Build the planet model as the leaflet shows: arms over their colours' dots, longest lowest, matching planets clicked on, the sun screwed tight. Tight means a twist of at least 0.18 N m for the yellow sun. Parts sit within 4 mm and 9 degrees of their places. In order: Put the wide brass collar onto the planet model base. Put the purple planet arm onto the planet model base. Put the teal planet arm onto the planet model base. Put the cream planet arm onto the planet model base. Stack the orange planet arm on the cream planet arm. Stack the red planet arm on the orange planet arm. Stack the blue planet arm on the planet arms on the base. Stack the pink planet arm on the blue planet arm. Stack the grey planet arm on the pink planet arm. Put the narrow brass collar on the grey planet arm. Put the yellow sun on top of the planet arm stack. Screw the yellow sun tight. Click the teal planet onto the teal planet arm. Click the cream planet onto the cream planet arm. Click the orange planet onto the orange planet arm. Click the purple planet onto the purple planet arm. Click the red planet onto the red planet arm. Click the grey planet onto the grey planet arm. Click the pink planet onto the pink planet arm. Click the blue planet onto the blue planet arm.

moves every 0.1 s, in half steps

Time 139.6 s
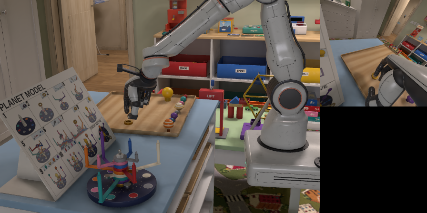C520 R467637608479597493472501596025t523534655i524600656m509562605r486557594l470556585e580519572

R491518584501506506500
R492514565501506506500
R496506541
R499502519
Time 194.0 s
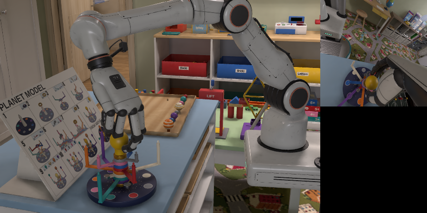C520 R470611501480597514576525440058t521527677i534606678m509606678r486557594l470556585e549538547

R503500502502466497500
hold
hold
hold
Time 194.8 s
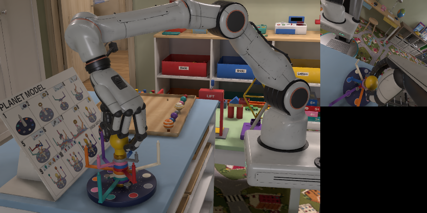C520 R470611501479597512584524452050t521531677i534601678m509602678r486557594l470556585e547540545

Rt500504500i500495500m500495500
Rt500499500i499500500m500495500
Rt500503499i499498499m500499499r500500499l501500499
Rt501508498i499496499m500498499r500501496l501500496
R501498503500504500500t501513498i500494499m500496499r500500496
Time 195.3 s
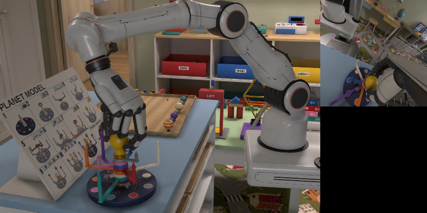C520 R470611501479597512584524452046t521533676i533600678m509600678r486557591l470556582e547540545

R500498500500532500500t501511498m500496499r500500496l501500496
R498498499500562500500t501511498i499493499m499495498r500500496l501501496
R498496499499580502500r500500496
R498496499499586502500r500501496l500501497
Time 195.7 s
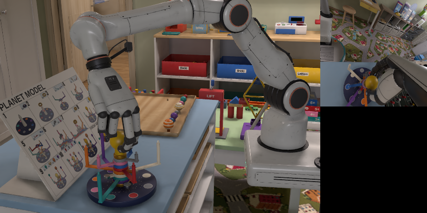C520 R470611501487597520559524423045t521533676i534600678m509600677r486557587l470557578e550537548

R497496501499586502500m500495499r500501496l500501497
R496496499498586503500
R497496501499586504500r499501496l500501497
R496496502499582504500
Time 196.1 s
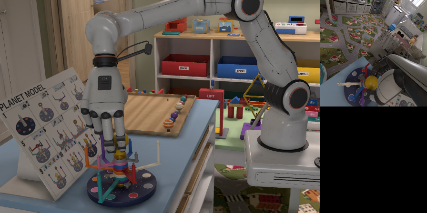C520 R469612501502597525499525403045t521533676i534599678m509599677r486558582l470558575e559530553

R496496502499578504500
R498496503499576504500m500496499r500502498l500501498
R498496503499572504500
R498496503501570503500
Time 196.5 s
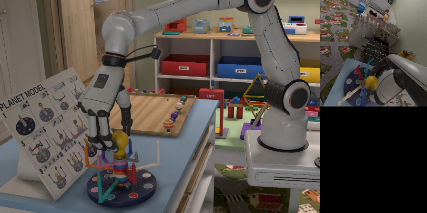C520 R469612501515597520446525420045t521532676i534599678m509599677r486560580l469559572e567525556

R498496503502570504500
R499496504503570502500
R499496504502568501500
R498496506502568501500
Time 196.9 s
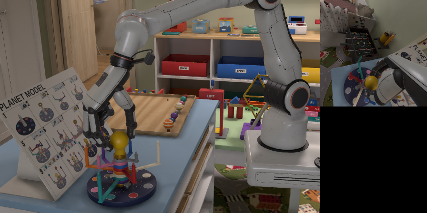C520 R469612501523597509412525460045t521532676i534599678m509598677r486560579l469559572e573522556

R501496506503570502500
R501496506504574501500
R501496506503576499500
R501498506503584499500
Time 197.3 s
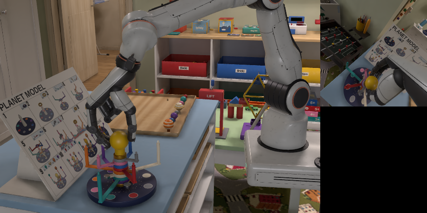C520 R469612501524597495404525513045t520532676i533598678m509599678r486560579l469559572e575522554

R503498507504590498500
R503498507504596498500
R505498506504602498500
R507498505504608498500
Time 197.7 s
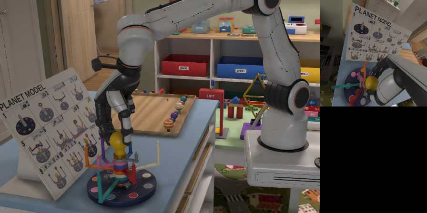C520 R469611501512597479446524580045t520532676i533598678m509599678r486560579l469559572e570525548

R507498505502610497500
R508498503501610496500
R507498500502610494500
R507498500501608496500
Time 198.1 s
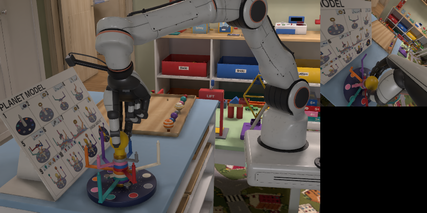C520 R470611501493597477525524594045t519532676i533599678m509599678r486560579l469559572e559533541

R508498498501608496500
R507498497499606497500
R505498496498608496500
R505498496497602498500
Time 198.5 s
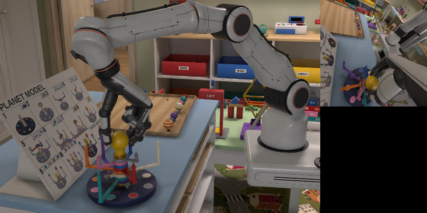C520 R470611501478597490585524547045t519533676i533599678m509600678r486560579l469559572e549542538

R502498497498594499500
R502498497498584499500t504511499r499501500
R502498497496570499500
R501496498496552499500
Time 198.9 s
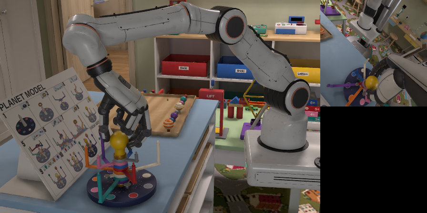C520 R470611501476597504597524491045t521533677i534599678m509600678r485560579l469559572e545544541

R502496501496526499500
hold
hold
Rt502508498i500495499m500496499
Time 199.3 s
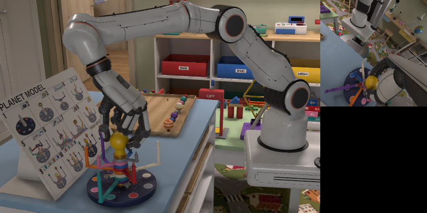C520 R470611501476597505596524484045t521533677i534600678m509600678r485561579l469559572e545543542

Rt501503500i500498500m500498500
Rt500499500i500501500m500501500
Rt500499500m500501500
Rt500498500i500502500m500502500
Rt500498500i500502500m500502500
Rt500495500i500505500m500505500r500499501l500499501
Rr500500505l501498505
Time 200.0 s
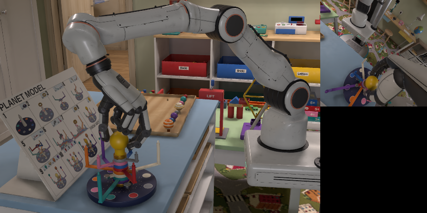C520 R470611501476597504596524484053t521529677i534604679m509604678r485560580l469559572e545543543

Rr500498505l501498504
Rt501499500r500498509l501498508
R502498501500496500500r500498507l500499505
R502498504500470500500r500499506l500500504
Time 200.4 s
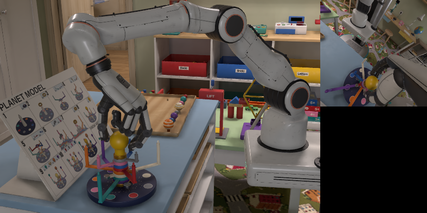C520 R470611501477597504596524485059t521527677i534607679m509607678r486558589l469556580e545543542

R503500507500440500500r500500503l501500502
R503500507500420500500r500500503l501500502
R501500506502412501500l501500502
R501498506502406501500l500500502
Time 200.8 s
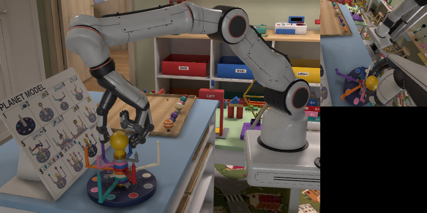C520 R470611501477597492592524530059t521527677i534607679m509607678r486557593l469556583e547543539

R500498507502398501500l501499501
R498498506502396501500l501499501
R497498505502392501500
R497498505502392501500
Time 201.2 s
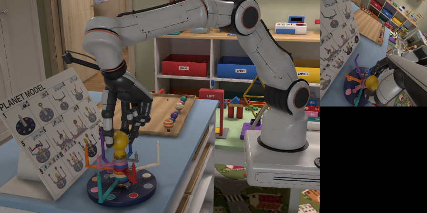C520 R469612501492597476535525590059t521527677i534607679m509607678r486557594l470555584e555536540

R496496502502392501500
R497496501502392501500
R497496501501392503500
R497496498498390503500
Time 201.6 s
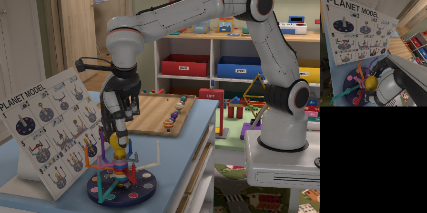C520 R469612501513597479456525586059t521527677i534607679m509607678r486557594l470555584e566528545

R497496498498394503500
R497496498498396503500
R499496497498406503500
R501496496497412505500
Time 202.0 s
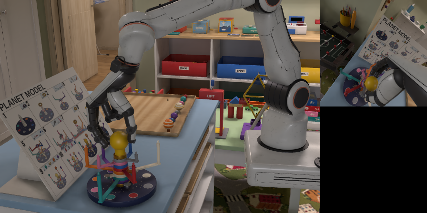C520 R469612501524597492411526538059t521527677i534607679m509607678r486557594l470555584e572523552

R499496497497418505500
R501496498496424502500
R503496499496428502500
R503498499496430502500
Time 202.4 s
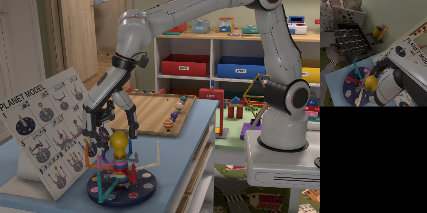C520 R469611501524597509407525472059t521527677i534607679m509607678r486557594l470555584e573522555

R504498498497432501500
R504498498496430499500
R504498498496430499500
R503498499497428501500
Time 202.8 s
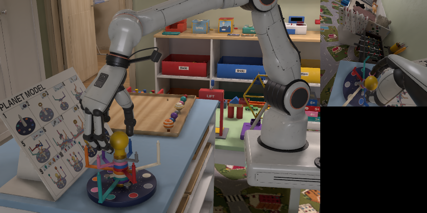C520 R469611501516597519434525429059t521527677i534607679m509607678r486557594l470555584e570524556

R506498499498428499500
R506498499497426498500
R506498502497420498500
R506500502498418499500
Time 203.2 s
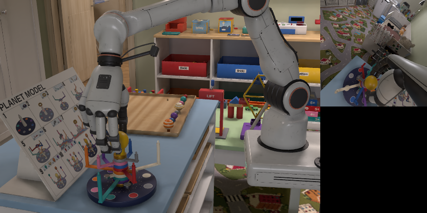C520 R469611501503597525485525404059t521527677i534607679m509607678r486557594l470555584e562527554

R507500500498418499500
R508500503499414497500
R508498503501414496500
R508500503501416496500
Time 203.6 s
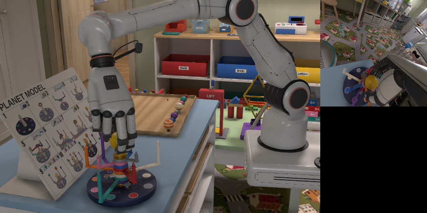C520 R469611501487597521545525414059t521527677i534607679m509607678r486557594l470555584e553534550

R507500505499418497500
R505500503501430498500
R505500503502446497500
R503500502502474497500
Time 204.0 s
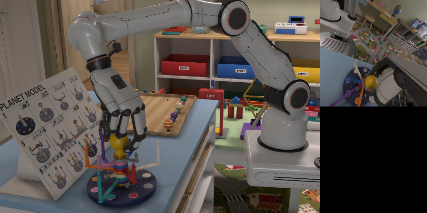C520 R469611501479597512581524446059t521527677i534607679m509607678r486557594l470555584e548539546

R502500501504494498500
hold
R503500502501500498500
hold
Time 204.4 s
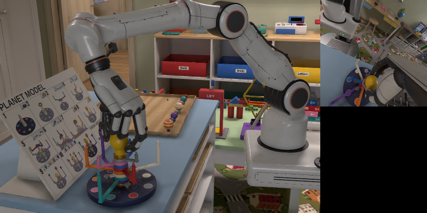C520 R469612501479597512585524452059t521527677i534607679m509607678r486557594l470555584e547540545

hold
Rt500505500i500494500m500495500
Rt500506500i500493500m500494500
Ri500493500m500494500
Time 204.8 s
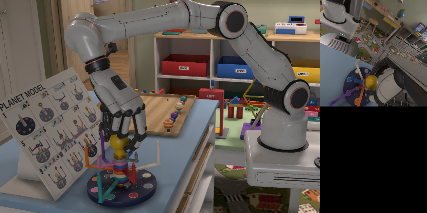C520 R469612501479597512585524453053t522529677i534603679m509604678r486557594l470555584e546541545

Rt500505500i500498500m500494500
Ri500499499m500499499
Rt500502499i499496499m500498499
Rt500506498i499493498m500496498r500500498l500500498
Rt500509498i499491499m500493498r500500496l501500496
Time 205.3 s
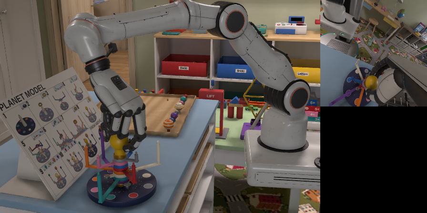C520 R470612501480597512585524453046t522533676i534600678m509601678r486557593l470555584e546541545

R502496501500512500500t501510498r500500496
R500496500500542500500r500500496l501501496
R498496499502568501500t501510498r500500496l501501496
R497496498501580503500r500501496
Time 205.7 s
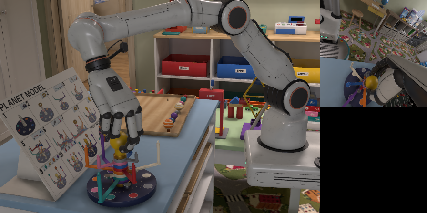C520 R470612501486597520562525426045t522533676i534599679m509600678r486557587l470556578e548538547

R496496499498586503500r500501496l500501497
R494494501498588503500r500501496l500501497
R494494501498586503500
R494494501499586504500r499501496l500501497
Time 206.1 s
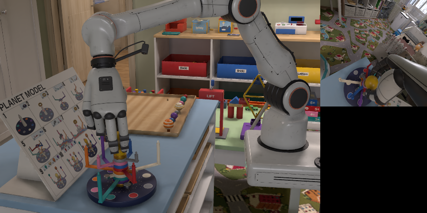C520 R469612501502597525503525403045t522533676i534599679m509599678r486558583l470558575e556531552

R496494502499584504500
R496494502499578504500
R497494505499572504500t499511498m500496499r500502499l500501499
R497494505499570504500
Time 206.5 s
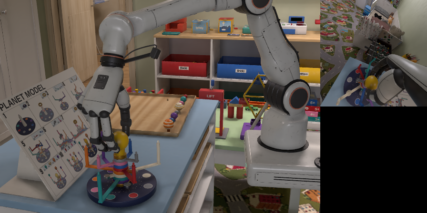C520 R469612501514597521453525415045t522532676i534599679m509599678r486559580l469559572e566525555

R498494503502568504500
R497496505503568502500r499502499
R497496505502570501500
R498494506502570501500
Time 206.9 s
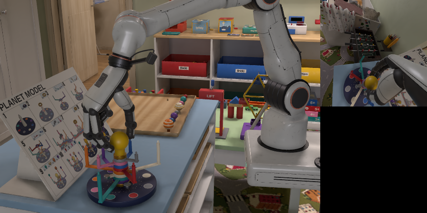C520 R469612501522597512416525451045t522532677i534598678m509598678r485561579l469559572e572523556

R498496506503570502500
R498496506503572502500
R500496507503574499500
R501496506503578499500
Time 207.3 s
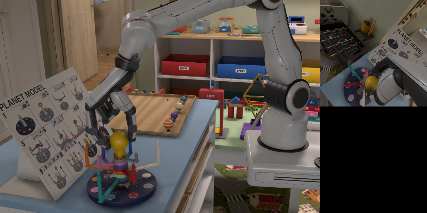C520 R469612501524597496404525511045t521531677i534598678m509598678r485561579l469559572e575522555

R501496506503586499500
R503496507504592498500
R503496507504600498500
R505496506504604498500t503513498i499495499
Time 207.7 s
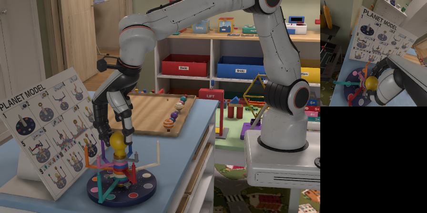C520 R469612501515597481436524573045t519531677i534597678m509598678r485561579l469559572e571524550

R507496505503606495500
R507498505503606495500
R508498503502608497500
R507498500501608496500t505513498
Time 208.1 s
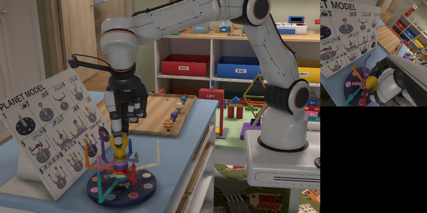C520 R469612501499597476499524597045t519532677i534598679m509599678r485561579l469559572e561531542

R507498500501610496500
R506498499501610496500
R506498499498608496500
R505498496498608496500t506511498i499494498
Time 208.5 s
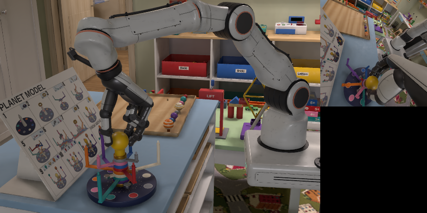C520 R470612501481597485572524565045t519533677i534599679m509600678r485561579l469559572e550541538

R505498496498598496500
R503498495497590498500
R502498497498580499500
R502496497498570499500
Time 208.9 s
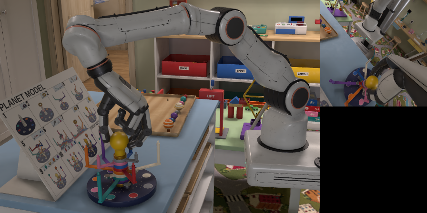C520 R470612501476597501597524504045t520534676i534600678m509601678r485561579l469559572e545544540

R501496498496544499500
R502496501496518499500t506509498i499492498m499493498
hold
hold
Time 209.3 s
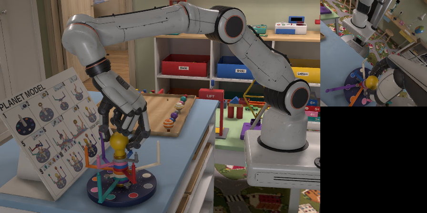C520 R470612501477597505596524485045t521534676i535600678m509601678r485561579l469559572e545543542

hold
Rt502504499i499497499m500497499
Rt499500500i500501500m500501500
Rt500499500i500501500m500501500
Rt500498500i500501500m500501500
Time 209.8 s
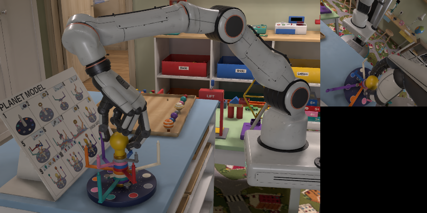C520 R469612501476597505596524485048t521533676i535602678m509603678r485561579l469559572e545543542

R503498499t500497500i500502500m500502500
Rt500496500i500503500m500503500
Rt500496501i499505500m500503500r500498506l501498505
Ri499503500r500498505
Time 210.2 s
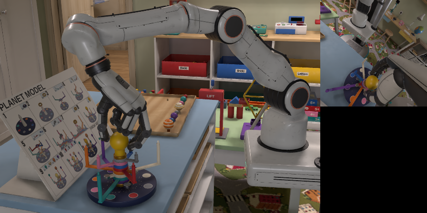C520 R469612501477597505596524484055t521529676i534605678m509606678r485560581l469559573e545543542

Rt501498500r500497509l501497508
Rr500500505l500499505
R503498502499482502500i500499500r500501505l500500504
R504498505499458502500m500499499r500500503l501500502
